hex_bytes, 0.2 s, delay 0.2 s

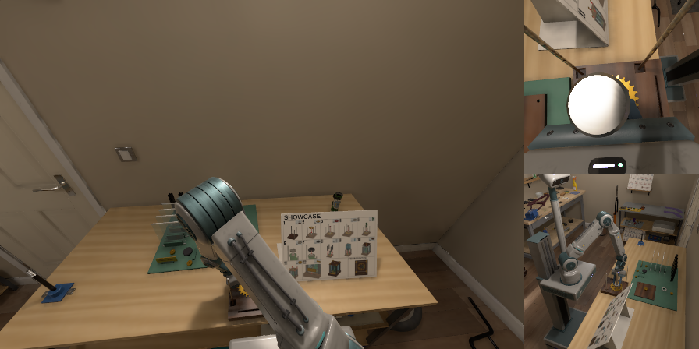R -53 749 358, 50 87 5, 10 0 -99, 38. Base. Camera 810, 0 55 83, 100 0 0

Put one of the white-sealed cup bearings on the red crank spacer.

8037FF7F68008008008B9800800800
